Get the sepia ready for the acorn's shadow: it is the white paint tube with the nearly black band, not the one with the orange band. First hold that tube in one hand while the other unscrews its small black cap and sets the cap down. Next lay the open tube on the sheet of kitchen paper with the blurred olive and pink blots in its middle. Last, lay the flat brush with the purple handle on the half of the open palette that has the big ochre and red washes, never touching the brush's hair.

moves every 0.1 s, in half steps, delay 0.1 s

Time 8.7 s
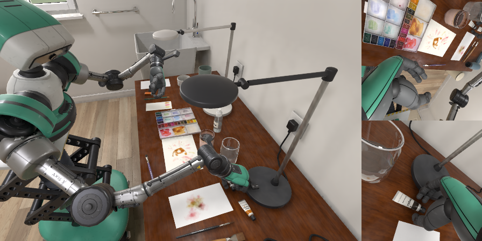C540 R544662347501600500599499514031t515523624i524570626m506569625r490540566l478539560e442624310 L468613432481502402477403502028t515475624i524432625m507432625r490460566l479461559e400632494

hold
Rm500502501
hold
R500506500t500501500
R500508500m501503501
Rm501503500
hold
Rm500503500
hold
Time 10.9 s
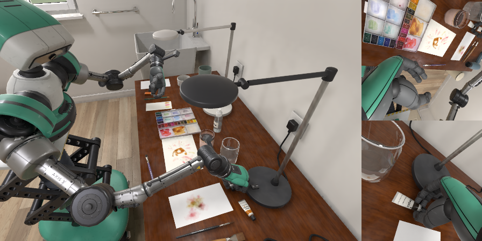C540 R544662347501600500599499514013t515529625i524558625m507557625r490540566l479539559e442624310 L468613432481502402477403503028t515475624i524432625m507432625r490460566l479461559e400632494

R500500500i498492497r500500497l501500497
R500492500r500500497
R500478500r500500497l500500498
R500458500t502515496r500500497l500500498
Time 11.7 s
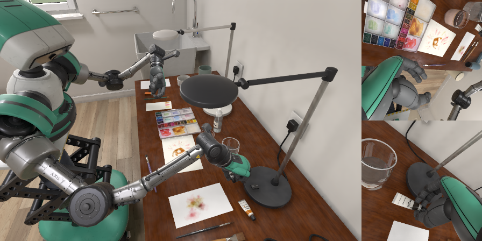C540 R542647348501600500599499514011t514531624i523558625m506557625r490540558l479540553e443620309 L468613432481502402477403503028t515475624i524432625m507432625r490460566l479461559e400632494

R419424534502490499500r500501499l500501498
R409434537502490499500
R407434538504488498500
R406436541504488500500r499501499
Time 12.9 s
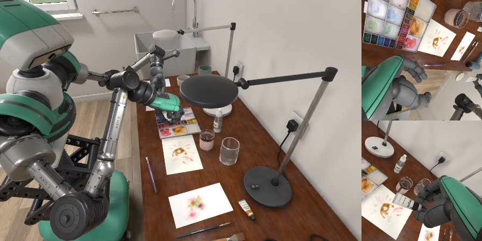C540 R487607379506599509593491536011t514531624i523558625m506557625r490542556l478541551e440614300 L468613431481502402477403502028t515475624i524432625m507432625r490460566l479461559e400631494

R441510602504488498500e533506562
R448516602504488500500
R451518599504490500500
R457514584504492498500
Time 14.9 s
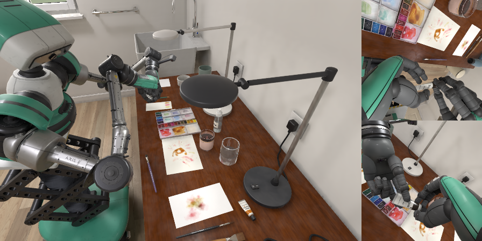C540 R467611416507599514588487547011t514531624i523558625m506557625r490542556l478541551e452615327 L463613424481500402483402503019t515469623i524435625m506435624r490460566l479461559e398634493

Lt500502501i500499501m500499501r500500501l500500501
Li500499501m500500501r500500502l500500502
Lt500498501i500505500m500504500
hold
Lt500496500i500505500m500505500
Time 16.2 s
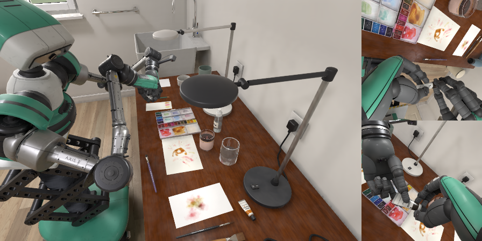C540 R467611416507599514588487547011t514531624i523558625m506557625r490542556l478541551e452615327 L463614424481500402483402503003t515462624i524444625m506445625r490460565l479461558e398634493

Lr500500497
Lr500500497l500500498
Lr500500497l500500498
Rt502512497i499493498m500496499r500501500
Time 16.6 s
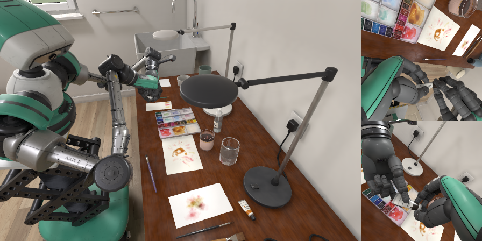C540 R467611416507599514588487547011t514531624i523558625m506557625r490542556l478541551e452615327 L463614424481500402483402503002t515461624i524444625m506445625r490460561l479461555e398634493

Rt501504499i500498499m500499499 Lr500499497l500499498
Rt500499500i500501500m500501500r500499500
Rt500499500i500501500r500499500
Rt500498500i500502500m500502500 Lr499499499l500499499
Rt500498500i500502500m500502500
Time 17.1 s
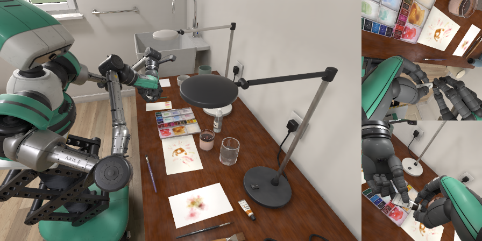C540 R467611416507599514588487547015t514529625i524560626m506558625r490542556l478541551e452615327 L463614424481500402483402503002t515461624i524444625m506445625r491459557l479460553e398634493

Rt500495500i500507500m500507500r500500501l500499501
Rt500492500i500511500m500511500r500498503l501497503 Lt504474488i496514494r500499499l500499499
Rt501495500i500509500r500499506l501499505
Rt501498500m500506501l500499504
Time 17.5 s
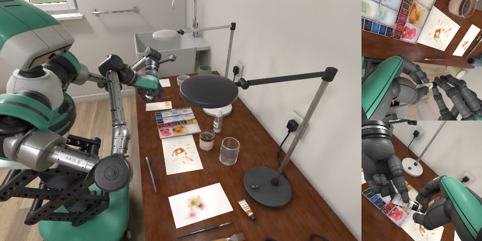C540 R467611416507599514588487547027t514524625i524567626m506565625r490541558l478540552e452615327 L463614424481500402483402503002t515461624i524444625m506445625r490458557l478459552e398634493

Rr500500503l500500502
Rm500501500r500500502l500500503
Rr500500502
R502490492r500500502
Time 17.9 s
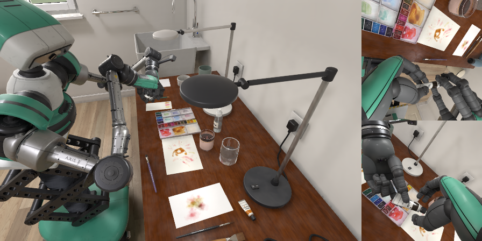C540 R467611416507599514588487547034t515522625i524572626m506571626r490540563l478539557e452615327 L463614424481500402483402503002t515461624i523444625m506445625r490458556l478458551e398634493

R506480486r500500502l501500502e505478484
R508474480501504502500r500500502e506464472
R509474475506510506500e503462467
R511482474516524514500e497476465
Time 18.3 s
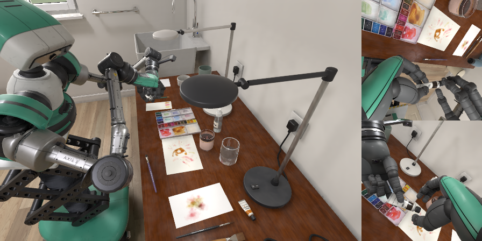C540 R468607413507599514588487545034t515522625i524572626m506571625r490540566l479539559e453611324 L463614424481500402483402503002t515461624i523444625m506445625r490458556l478458551e398634493

R513496477524538524500e494498472
R514502479528546531500e491496471
R513504477528548535500e489496472
R511504478525546539500e491490471
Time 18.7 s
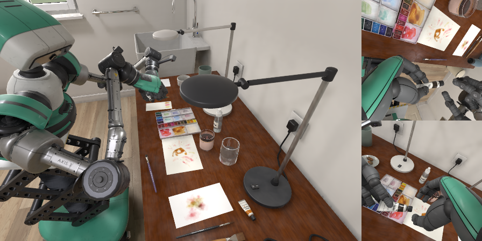C540 R470605408497595530598497520034t515522625i524572626m506571625r490540566l479539560e451608317 L463613424481500402483402503002t515461624i523444625m506445625r490458556l478458551e398634493

R512506480523544542500e494492476
R513506482522544545500e494488476
R511506483521542548500e493494483
R508504485517540550500e495502491
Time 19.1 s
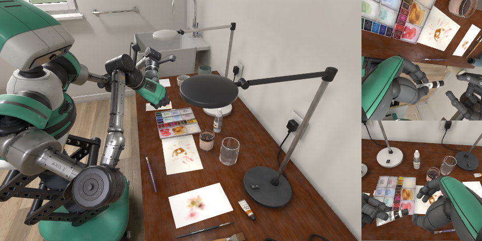C540 R472606405482584551595527489034t515522625i524572626m506571625r490540566l479539560e449606311 L463614424481500402483402503002t515461624i523444625m506445625r490458556l478458551e398634493

R505506488517538552500e494496489
R507508492515534553500e495496491
R507508492514530556500e497506499
R504510495511528560500
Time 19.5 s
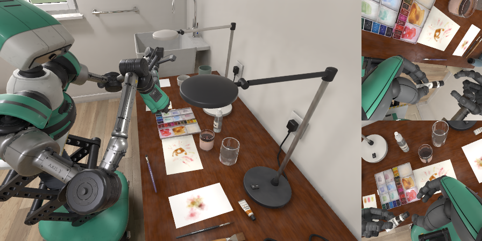C540 R474607403469566568571564470034t515522625i524572626m506571625r490540566l479539560e448605308 L463613424481500402483402503002t515461624i523444625m506445625r490458556l478458551e398634493

R504508498510526561500
R500510500508522562500e500500500
R500510500508518562500e500498500
R501508502506514562500
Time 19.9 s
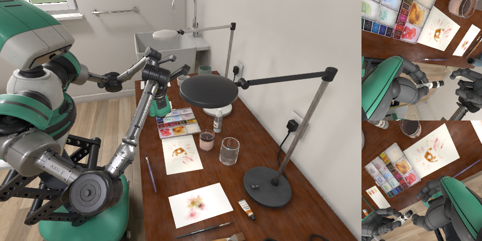C540 R474609403459543580528590466034t515522625i524572626m506571625r490540566l479539560e448608309 L463614424481500402483402503002t515461624i523444625m506445625r490458556l478458551e398634493

R500510504505510561500
R498510505503508553500e503514514 L500500500
R497506504503504544500e503500505
R497504504504502532500
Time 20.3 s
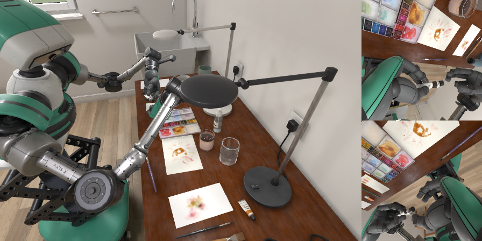C540 R474610404452520586484594469034t515522625i524572626m506571625r490540566l479539560e449611312 L463614424481500402483402503002t515461624i523444625m506445625r490458556l478458551e398634493

R499502503501502520500
R498500501501500511500
R500500500 Lt503474488r500499500
R500500500500500500500
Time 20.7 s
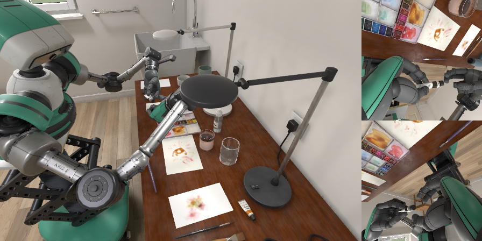C540 R473610404451510586467590471034t515522625i524572626m506571625r490540566l479539560e449611313 L463613424481500402483402503002t515461624i523444625m506445625r490458556l478458551e398634493

hold
Rt500504500i500496500m500498500
R497502506498496501500t500506500i500494500m500495500 L497500499501496497500
R491504514497492504500t500506500i500494500 L495500496503492494500
R487506523495490503500t500501500i500498500m501500500e512486518 L494500497505490493500
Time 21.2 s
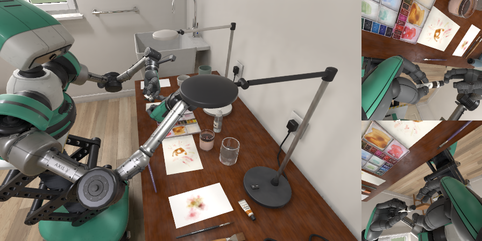C540 R473611405450510586467589470028t515525625i524568626m506569625r490540566l479539560e449611314 L463614424482501402482402502002t515461624i523444625m506445625r490457556l478458551e398634493

R485506526496488502500t500505498i500496499m500498499r500500499l500500499e513478516 L492500498504488491500
R487504523499490498500t500501500i500499500m500498500r500500499l500499500 L492500498503490494500
R487502518501494497500t500503500i500498500m500498500l500500499 L495500496502492495500
R491502509t500507498i499497499m500497499r500500498l500501498
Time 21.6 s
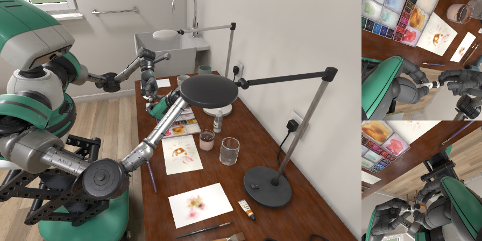C540 R470612409443511581468588466020t515530624i524564625m506566625r490540565l479539559e452608318 L461614423490505401477403498002t515461624i523444625m506445625r490457556l478458551e394636495

Rt500499500i500501500m500499500r500500501l500501500
Rm500500501l500500501
hold
Rt500501500i500497500m500498500 L498498501
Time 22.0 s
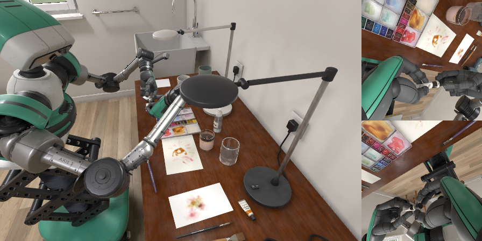C540 R469612411442511581469589466019t515530624i524564625m506564625r490540566l478539559e452609319 L461614423492505400475403497002t515461624i523444625m506445625r490457556l478458551e394636495

Rt500504500i500495500m500495500
Ri500495500m500495500
Rt500503500i500495500m500495500
Rt500503500i500495500m500495500
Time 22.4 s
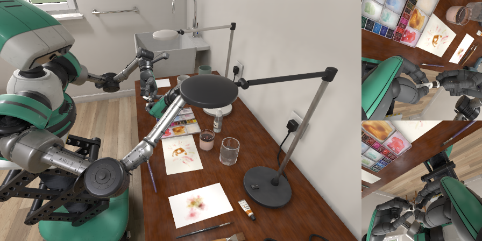C540 R469612411442511581469589466013t515532624i524560626m506560625r490540566l478539559e452609319 L461614423492505400475403497002t515461624i523444625m506445625r490457556l478458551e394636495

Rt500503501i500494500m500495500
Rt500501501i500494500m500500499
Rt500503499i499498499m500497499 Lt502475488m499512493
Rt501511496i499496498m499494497r500500498l501500499
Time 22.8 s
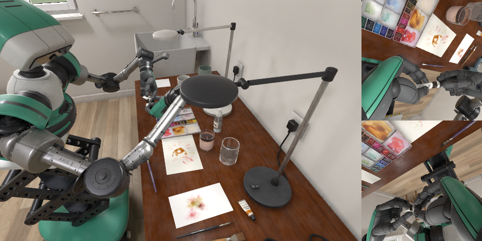C540 R469612411442511581469589465007t515533625i524555626m506557626r490540566l478539559e452609319 L461614423492505400475403497002t515461624i523444625m506445625r490457556l478458551e394636495

Rt501515494i498495497m499491496r500500497l501500497
Rr500500497
Rt501513496i498494498r500500497l501500497
Rm500491497r500500497
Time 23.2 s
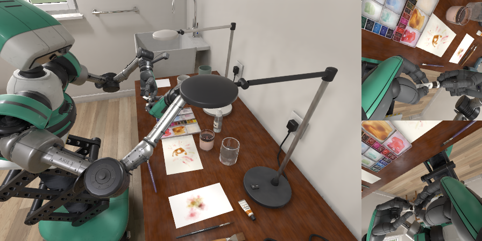C540 R469612411442511581469589466004t516536624i523554625m506557625r490540563l479539557e452609319 L461614423492505400475403497002t515461624i523444625m506445624r490457556l478458551e394636495

Ri499493498r500500497l500500498
hold
R500498500503498496500t500513496r500501497l500500498 L500500500499500503500
R500498500510498485500 L500500500497502506500
R498500501519496472500i498495498r500501498l500501498 L500502500492502511500
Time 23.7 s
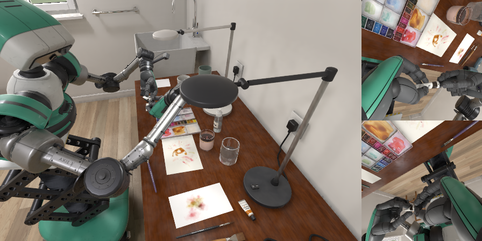C540 R469612411442511580472590467004t516536624i524553625m506556626r490540559l479539554e452609319 L461614423492504400477403498002t515461624i523444625m506445624r490457556l478458551e394636495

R497500499531494456500 L499502498486502516500
R499498498541492444500t499513495m500492496r500501498l500501499 L499502498483504523500
R499498498547492436500 L499502498482504526500
R497500499552490432500 L500504500480504526500
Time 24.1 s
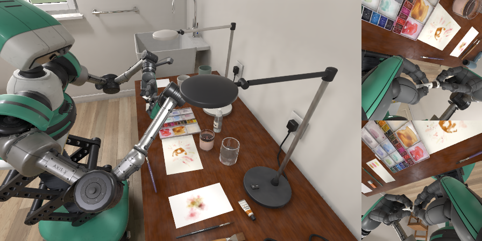C540 R469612411441512580507599491004t518536624i523554626m506555626r490541557l478541552e448611311 L461614423490493401491401508002t514461624i523444625m506445624r490457556l478458551e394637493

R497500499553490429500t496515495i499492497r499501499l500501499 L500504500479504529500
R499500498553490429500t496517494m499492496e447528444 L500504500479504529500
R499500498553490429500t497519493i498491496m499491495r499501499 L499504498478504527500
R497500499553492429500m499490495r500501500 L499502498478504527500
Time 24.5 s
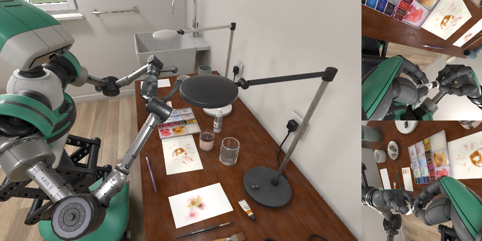C540 R469612410441512580556578529003t517536624i524553625m506556626r490542556l478542551e438618300 L461615423490476403512404523002t515461624i523444625m506445624r490457556l478458551e394640491

R498502501553492429500m500490495 L499502498479504529500
R500502500554490428500 L499502498479504529500
R500502500555490430500 L499504498478504527500
R500502500554490431500 L499504498478504527500
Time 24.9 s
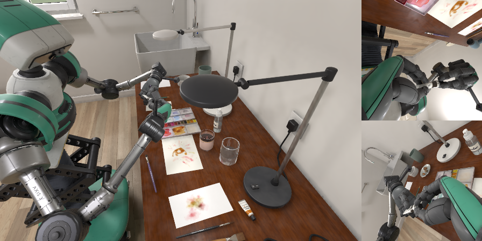C540 R469612410442513580581521555002t516537624i524553625m506555625r490543556l478542551e427628295 L461615423495459409534413537002t515461624i523444625m506445624r490457556l478458551e394642487

R500502500554490431500 L496502497478504527500
R501502502554490431500 L496502497478504527500
R501502502555488430500 L497502499478504527500
R500502500555488430500 L497502499478504527500
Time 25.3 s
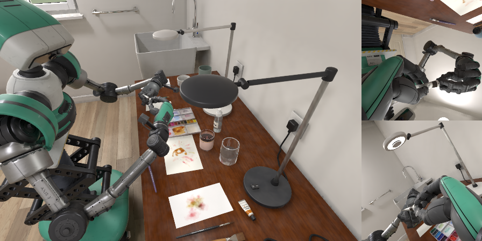C540 R469612410443513581570457556003t516537624i524553625m506556626r490543556l478542551e418647308 L461615423503445416552429548002t515461624i523444625m506445624r490457556l478458551e392646484

R502500499554488428500 L496502497478504527500
R503500501554490428500t497517493e524510592 L496502497478504527500
R503500501553488429500 L496502497478504527500
R502500499553488429500 L496502497478504527500
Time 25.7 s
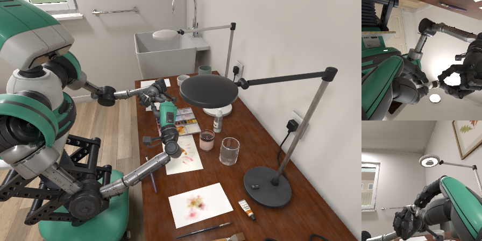C540 R469612411443512582529410533003t515537624i524553625m506557626r490543556l478542551e418654330 L461615423514435426566450556002t515461624i523444625m506445624r490457556l478458551e389649480

R500500500550488432500e552470559 L496500497480504526500
R500498500544490438500e555462532 L495500498481504524500
R500498500534492450500e553460510 L496500500485504519500
R502498499526494464500t501516494i498494498m499485492 L497500499490502515500
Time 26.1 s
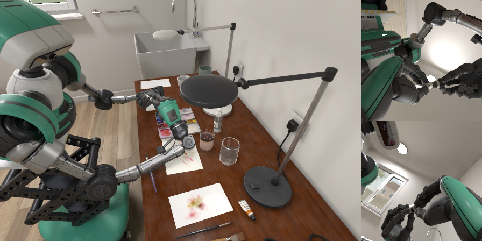C540 R469612411443512582485401503002t513538623i524552625m506558627r490543556l478542551e429649342 L461615423524429434575470559002t515461624i523444625m506445624r490457556l478458551e386653477

R502498499515496481500e521480505
hold
R499500498t502515495i499496498m500486493
Rt503517494i499495498m500485492
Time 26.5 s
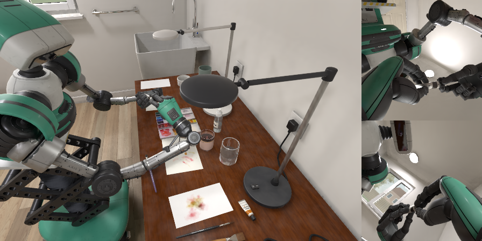C540 R469612411443511581468406490002t513538623i523551625m505558626r490543556l478542551e434644343 L461615423528428437577478560002t515461624i523444625m506445624r490457556l478458551e384654476

Rt502510497i499497499m500490495 Lt502478491i499513495m499511495
Rt500504499i500499500m500496499 Lt501482493i499510496m499508496
R501498497t499500500i499500500m500501500 Lt501485495i499508497m500507497
R501500497496500502500t499499500i500501500m500501500 Lt501488496i498507498m500506498
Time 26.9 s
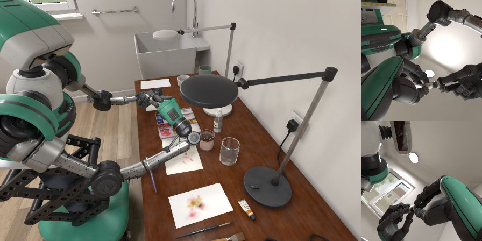C540 R469612411443511581468406491004t513536624i524552625m505558627r490543556l478542551e434644342 L461615423528428437577478560002t515462624i524444625m505445625r490457556l478458551e384654476

R502500499493500508500t500499499i500502499m500502499 L500500500501500497500t501489497i499506498m500505498
R500500500486502521500t500498499i500502499m500502499 L500500500507500492500t501490497
R497498499475506534500t501495500i500508500m500505499r500499501l500499501 L501498502510498485500t500491497i499505498
R497498499462508552500t501489500i500516500m500511499r500499502 L501498502516496478500m500504497
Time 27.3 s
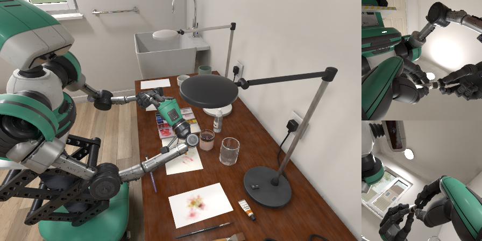C540 R470612411442512581479402499009t513534623i523555624m505562626r490543556l478542551e432646341 L461615423525429435576473559003t515462624i525444625m506444625r490457556l478458551e385653476

R497498499452510567500t502490501i500515501r500498506l501498505 L503496501520496474500m500504498
R497500499444512578500i500509501m501505500r500499504l501499504e454518409 L503496501522496470500t501492497
R497498499439512585500r500498504 L504496503525496466500t501492498
R497498499438512588500r500498503l500500502 L504496503525496466500
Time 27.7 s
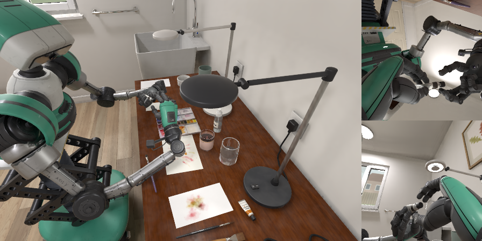C540 R469613410442513581530412536032t514524624i523571625m506571625r490541561l478540555e423651327 L461615423513435425566449556003t515463624i525444625m506444625r490457556l478458551e389650480

R498498501437514586500r500499503e493444377 L502496504525496466500i499504499
R496500502437514586500l500500502 L501496502525494466500
R496498502437514586500r500501502 L501494502525494466500
R498498501438512583500l500500502 L501494502525496466500
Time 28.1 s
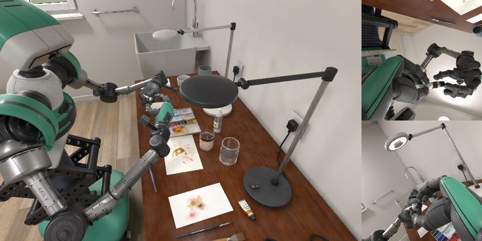C540 R469612411441512580575472559033t515523624i523571626m506571626r490539564l478540558e422640302 L461615423500448415547425546003t515463625i525444626m506444625r490457556l478458551e392646484

R501498497440512579500 L502494504524496469500
R503500496440514579500r500500501l501500501 L502494504522494470500
R503498496439514580500 L501494502524494469500
R502498499438512583500 L501494502525496466500e505488513
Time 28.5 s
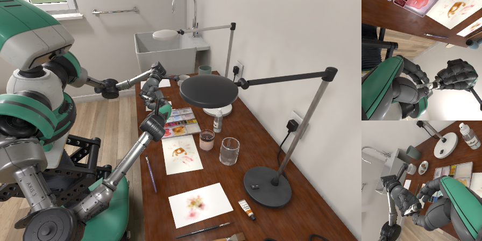C540 R469612410441511580577536552033t515523624i523571626m506571626r490540566l478540559e430616290 L461615423493463408528410534003t515463625i525444626m506444625r490457556l478458551e394642488

R503498501436512584500e557454542 L501494502525496466500
R501498502436512584500 L501494502523494467500
R501496502437512586500 L500492500525494466500
R499498503438510583500 L497494499524496469500t502492497i498505498
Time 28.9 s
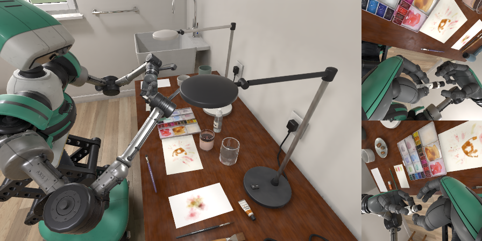C540 R469612410442511581531595509033t515523624i523571626m506571626r490540566l479540559e441605297 L461614423490485402500401515003t515463625i525444626m506444625r490457556l478458551e394639491

R499498503444508578500 L498494501522496470500
R499498503454506563500 L500496500518496474500
R499498503465506548500 L499496498515498481500
R498498501479504529500 L499496498508498489500
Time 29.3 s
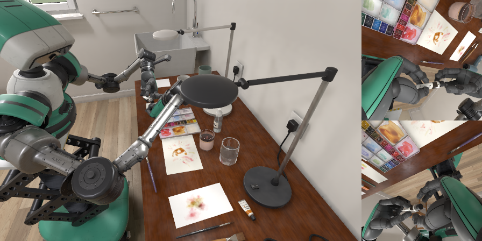C540 R470612410442512581479593471033t515523624i523571626m506571626r490540566l479540559e451601312 L461614423491502400479402499003t515463624i524444625m506445625r490457556l478458551e394636495

R498498501493500513500
hold
hold
R498498501503498501500t500501500i500498500m500498500 L497498499500498504500
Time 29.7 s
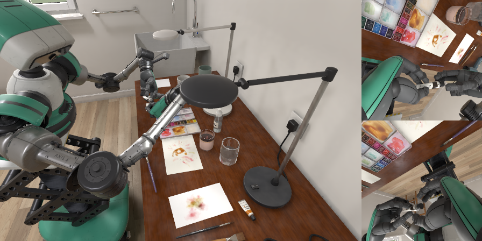C540 R470612410442512580470589465033t515523624i523571626m506571626r490540566l479540559e452601316 L461614423492505400475403497003t515463624i524444625m506445625r490457556l478458551e394636495

R498498501504496503500t500505500i500494500m500495500e501494502 L496498500498496510500
R500498500502494504500m500494500e501498506 L495496498498494513500
R500496500504494503500t500502500i500498500m500498500e502500508 L496494497498492513500
R498498501504494503500t501506499i500497499m500497499r500501498l500500499 L496496497498494510500
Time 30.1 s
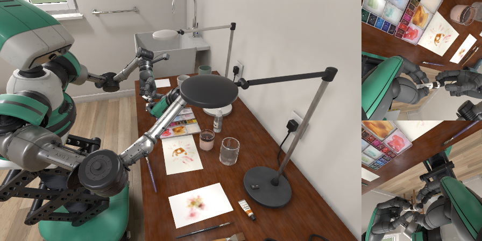C540 R469612410439509579469589466023t515527624i523566626m506566626r490540566l479540559e453600316 L461613423495504400483402497003t515463624i524444625m506445625r490457556l478458551e394636495

R497498499502496504500t500501500i500498500m500499500r500501500l500499500 L497496499498496508500
Rt501504499i500497499m500497499r500500499l500500499 L497498499
Rt500499500i500501500m500500501r500500501l500500501
Rm500501500l500500501
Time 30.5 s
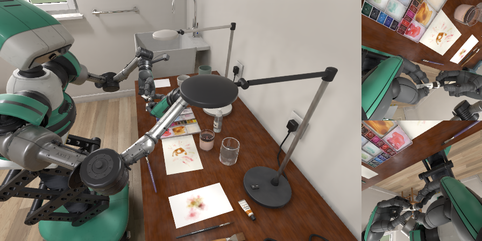C540 R469611410437507577468589466019t515530624i523564625m506564625r490540566l479539559e453601318 L461613422498502400487401498003t515463624i524444625m506445625r490457556l478458551e394635495

Rr500500501
Rt500501501i500498501m500497500
Rt500504500i500496500m500495500
Ri500495500m500495500
Rt500505500i500494500m500495500
Ri500495500m500495500
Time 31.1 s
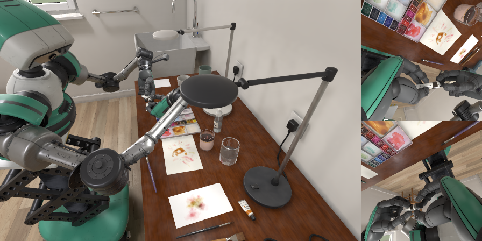C540 R469611410437507577468589466013t515532624i524561625m506560625r490540566l479539560e453601317 L460613422498502400487401498003t515463624i524444625m506445625r490457556l478458551e394635495

Rt500503500i500494500m500495500
Rt500499500i500494500m500500499
Rt500505499i500498499m500498499
Rt501514495i499496497m500494497r500500497l500500498
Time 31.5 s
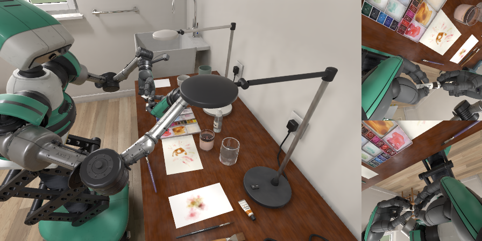C540 R469611410437507577468589466008t515534625i524555626m506557626r490540566l479539560e453601317 L460613422498502400487401498003t515463624i524444625m506445625r490457556l478458551e394635495

Rt501516495i498495497m500493497l501500497
Rm499493497r500500497
Ri498494498m499492497r500500497l501501497
Rt501512496r500500497
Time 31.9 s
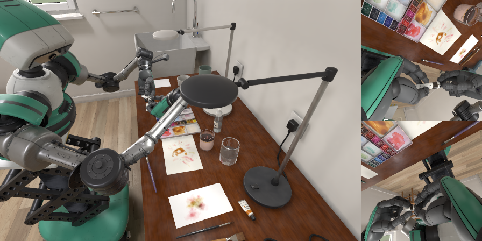C540 R469611410437507577468589466004t516537624i524555625m506557625r490540563l479539557e453601317 L461613422498502400487401498003t515463624i524444625m506445625r490457556l478458551e394635495

Rm500492496r500500497l500500498
Rr500500497l500500498
R500500500503500496500
R500498500511500487500t500512496r500501497l500501498 L500500500497500504500
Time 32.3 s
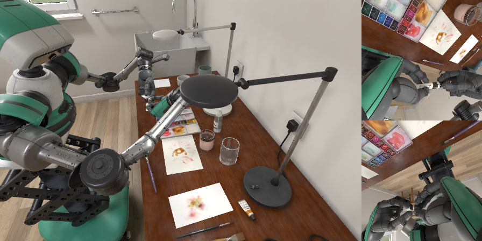C540 R469611410437507577468589466004t516537624i523555625m506557625r490540560l479540554e453601317 L461613422498502400487401498003t516463624i524444625m506445625r490457556l478458551e394635495

R499498498523498474500 L500500500495502507500
R499500498535496459500 L500502500490502512500
R499498498543496445500t499512496m500493497r499501499l500501499 L500502500488500516500
R499500498550496437500t499514495i499493498m500492497 L497502499486502516500
